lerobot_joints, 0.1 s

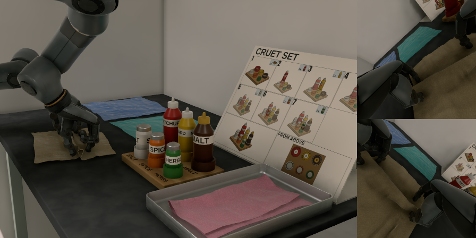R joints 73 44 -102 116 -152 68 -74, 411 -44 17, -3 -1 -100, 100 6 -3, 15, tips 17 25 123, 26 69 124, 6 44 74, -13 41 65. L joints -15 17 -32 120 -10 -68 30, 433 142 17, -3 1 -100, -100 7 3, 15, tips 17 -26 122, 26 -70 124, 6 -44 74, -13 -40 66. Torso joints 708. Base. Camera 93 -1015 390, 51 81 -28, 85 -53 1
{"right_j1.pos": 73.5, "right_j2.pos": 44.0, "right_j3.pos": -102.0, "right_j4.pos": 115.7, "right_j5.pos": -151.5, "right_j6.pos": 67.6, "right_j7.pos": -73.9, "right_grip.pos": 16, "right_thumb_x.pos": 17.3, "right_thumb_y.pos": 25.0, "right_thumb_z.pos": 122.8, "right_index_x.pos": 25.5, "right_index_y.pos": 69.0, "right_index_z.pos": 124.4, "right_middle_x.pos": 5.6, "right_middle_y.pos": 43.8, "right_middle_z.pos": 73.8, "right_ring_x.pos": -13.2, "right_ring_y.pos": 40.7, "right_ring_z.pos": 65.2, "left_j1.pos": -14.6, "left_j2.pos": 17.0, "left_j3.pos": -32.0, "left_j4.pos": 120.0, "left_j5.pos": -10.4, "left_j6.pos": -67.9, "left_j7.pos": 30.0, "left_grip.pos": 15, "left_thumb_x.pos": 17.3, "left_thumb_y.pos": -25.8, "left_thumb_z.pos": 122.4, "left_index_x.pos": 25.6, "left_index_y.pos": -69.7, "left_index_z.pos": 124.1, "left_middle_x.pos": 5.6, "left_middle_y.pos": -44.0, "left_middle_z.pos": 73.8, "left_ring_x.pos": -13.1, "left_ring_y.pos": -40.5, "left_ring_z.pos": 65.7, "t1.pos": 707.9, "forward.pos": 0.0, "left.pos": 0.0, "turn_left.pos": 0.0}

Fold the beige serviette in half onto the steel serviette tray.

{"right_j1.pos": 73.4, "right_j2.pos": 44.1, "right_j3.pos": -102.1, "right_j4.pos": 116.0, "right_j5.pos": -151.4, "right_j6.pos": 67.6, "right_j7.pos": -73.9, "right_grip.pos": 0, "right_thumb_x.pos": 18.3, "right_thumb_y.pos": 40.0, "right_thumb_z.pos": 118.8, "right_index_x.pos": 24.5, "right_index_y.pos": 52.0, "right_index_z.pos": 119.4, "right_middle_x.pos": 5.6, "right_middle_y.pos": 43.8, "right_middle_z.pos": 70.7, "right_ring_x.pos": -13.2, "right_ring_y.pos": 40.7, "right_ring_z.pos": 62.2, "left_j1.pos": -14.6, "left_j2.pos": 17.0, "left_j3.pos": -32.1, "left_j4.pos": 120.0, "left_j5.pos": -10.4, "left_j6.pos": -68.0, "left_j7.pos": 30.0, "left_grip.pos": 0, "left_thumb_x.pos": 18.3, "left_thumb_y.pos": -40.8, "left_thumb_z.pos": 119.4, "left_index_x.pos": 24.6, "left_index_y.pos": -53.7, "left_index_z.pos": 120.1, "left_middle_x.pos": 5.6, "left_middle_y.pos": -44.0, "left_middle_z.pos": 70.8, "left_ring_x.pos": -13.1, "left_ring_y.pos": -40.5, "left_ring_z.pos": 62.7, "t1.pos": 707.8, "forward.pos": 0.0, "left.pos": 0.0, "turn_left.pos": 0.0}
